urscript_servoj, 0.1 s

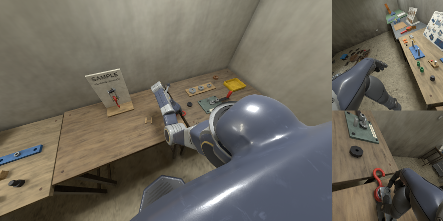R joints 4 38 17 55 -40 -115 126, 444 -378 862, 0 0 -100, -87 -50 0, 12, tips 17 28 106, 18 65 108, 7 45 64, -10 42 57, -22 41 52. L joints 99 103 -65 120 68 -107 107, 341 480 1230, 25 8 -97, -3 -100 -9, 96, tips 15 12 123, 21 -106 124, 4 -106 125, -13 -107 122, -28 -104 102. Torso joints 671. Base. Head -36 53. Camera 93 -43 1524, 49 -36 -80, -59 -81 0
servoj([0.0686, 0.6601, 0.2894, 0.9554, -0.6896, -2.0138, 2.1905]) # right
rq_move(224) # right
set_thumb([0.017, 0.028, 0.106]) # right
set_index([0.018, 0.065, 0.108]) # right
set_middle([0.007, 0.045, 0.064]) # right
set_ring([-0.010, 0.042, 0.057]) # right
set_little([-0.022, 0.041, 0.052]) # right
servoj([1.7237, 1.7936, -1.1270, 2.0860, 1.1937, -1.8619, 1.8592]) # left
rq_move(0) # left
set_thumb([0.015, 0.012, 0.123]) # left
set_index([0.021, -0.106, 0.124]) # left
set_middle([0.004, -0.106, 0.125]) # left
set_ring([-0.013, -0.107, 0.122]) # left
set_little([-0.028, -0.104, 0.102]) # left
set_torso([0.671])
set_base([0.000, 0.000, 0.0000])
set_head([-0.6345, 0.9197])

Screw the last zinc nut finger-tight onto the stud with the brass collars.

servoj([0.0684, 0.6604, 0.2899, 0.9551, -0.6904, -2.0134, 2.1909]) # right
rq_move(217) # right
set_thumb([0.017, 0.027, 0.106]) # right
set_index([0.017, 0.067, 0.108]) # right
set_middle([0.007, 0.044, 0.071]) # right
set_ring([-0.010, 0.040, 0.061]) # right
set_little([-0.021, 0.039, 0.055]) # right
set_base([0.000, 0.000, -0.0002])
